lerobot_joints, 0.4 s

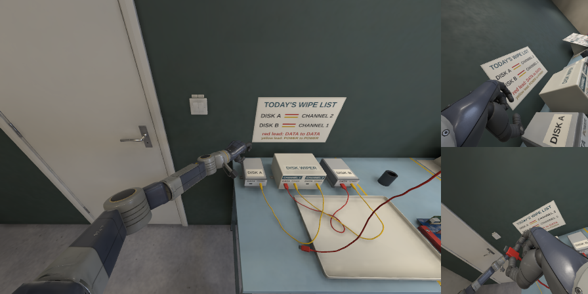R joints 78 74 -12 73 112 -105 44, 376 -439 543, 17 95 -26, 98 -18 0, 5, tips 19 32 106, 18 60 108, 7 45 62, -10 44 56, -22 42 51. L joints 1 66 -78 35 -3 15 67, 727 -127 174, 47 -53 -71, -47 53 -71, 15, tips 17 -25 106, 17 -69 107, 6 -43 75, -10 -40 66, -21 -39 60. Torso joints 660. Base. Head 0 37. Camera 121 -2 685, 79 0 -61, 0 -100 0
{"right_j1.pos": 78.3, "right_j2.pos": 73.9, "right_j3.pos": -12.5, "right_j4.pos": 73.1, "right_j5.pos": 111.5, "right_j6.pos": -104.8, "right_j7.pos": 44.3, "right_grip.pos": 5, "right_thumb_x.pos": 19.3, "right_thumb_y.pos": 32.3, "right_thumb_z.pos": 106.4, "right_index_x.pos": 18.0, "right_index_y.pos": 59.9, "right_index_z.pos": 108.3, "right_middle_x.pos": 6.5, "right_middle_y.pos": 45.0, "right_middle_z.pos": 62.4, "right_ring_x.pos": -10.1, "right_ring_y.pos": 43.6, "right_ring_z.pos": 55.6, "right_little_x.pos": -21.9, "right_little_y.pos": 41.6, "right_little_z.pos": 51.0, "left_j1.pos": 0.9, "left_j2.pos": 65.9, "left_j3.pos": -78.4, "left_j4.pos": 34.8, "left_j5.pos": -2.9, "left_j6.pos": 14.9, "left_j7.pos": 67.1, "left_grip.pos": 16, "left_thumb_x.pos": 17.2, "left_thumb_y.pos": -25.4, "left_thumb_z.pos": 105.9, "left_index_x.pos": 17.2, "left_index_y.pos": -68.5, "left_index_z.pos": 107.5, "left_middle_x.pos": 5.9, "left_middle_y.pos": -43.2, "left_middle_z.pos": 74.5, "left_ring_x.pos": -9.9, "left_ring_y.pos": -40.2, "left_ring_z.pos": 66.0, "left_little_x.pos": -21.3, "left_little_y.pos": -38.8, "left_little_z.pos": 59.9, "t1.pos": 659.7, "forward.pos": 0.0, "left.pos": 0.0, "turn_left.pos": 0.0, "pan.pos": 0.1, "tilt.pos": 37.3}

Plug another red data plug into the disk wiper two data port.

{"right_j1.pos": 78.4, "right_j2.pos": 73.9, "right_j3.pos": -12.5, "right_j4.pos": 73.5, "right_j5.pos": 111.6, "right_j6.pos": -104.7, "right_j7.pos": 44.7, "right_grip.pos": 0, "right_thumb_x.pos": 19.3, "right_thumb_y.pos": 36.7, "right_thumb_z.pos": 103.3, "right_index_x.pos": 19.1, "right_index_y.pos": 52.8, "right_index_z.pos": 104.6, "right_middle_x.pos": 6.5, "right_middle_y.pos": 45.0, "right_middle_z.pos": 62.3, "right_ring_x.pos": -10.4, "right_ring_y.pos": 43.2, "right_ring_z.pos": 56.1, "right_little_x.pos": -21.2, "right_little_y.pos": 40.8, "right_little_z.pos": 51.8, "left_j1.pos": 0.9, "left_j2.pos": 65.9, "left_j3.pos": -78.4, "left_j4.pos": 34.8, "left_j5.pos": -2.9, "left_j6.pos": 14.9, "left_j7.pos": 67.1, "left_grip.pos": 16, "left_thumb_x.pos": 17.2, "left_thumb_y.pos": -25.4, "left_thumb_z.pos": 105.9, "left_index_x.pos": 17.1, "left_index_y.pos": -68.6, "left_index_z.pos": 107.5, "left_middle_x.pos": 5.9, "left_middle_y.pos": -43.3, "left_middle_z.pos": 74.7, "left_ring_x.pos": -9.8, "left_ring_y.pos": -40.3, "left_ring_z.pos": 66.6, "left_little_x.pos": -20.5, "left_little_y.pos": -38.8, "left_little_z.pos": 59.9, "t1.pos": 659.7, "forward.pos": -0.1, "left.pos": -0.1, "turn_left.pos": 0.0, "pan.pos": 0.1, "tilt.pos": 37.3}
